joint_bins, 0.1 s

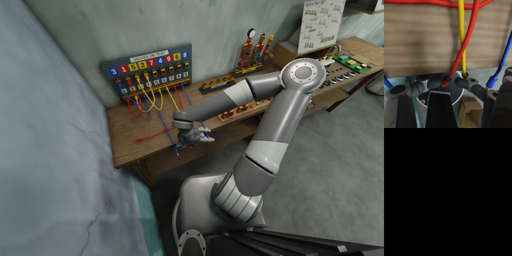R joints 46 57 85 143 -103 82 148, 382 107 -21, 12 -14 -98, 21 -96 16, 27, tips 0 -26 158, 30 125 157, 0 24 160, -30 122 160. Torso joints 634. Base. Camera 10 148 691, 56 -6 -83, -11 -99 0

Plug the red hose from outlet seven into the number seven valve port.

128 128 128 128 128 128 128 46 128 128 128 128 128 128 128 128 128 128 128 128 128 128 128 128
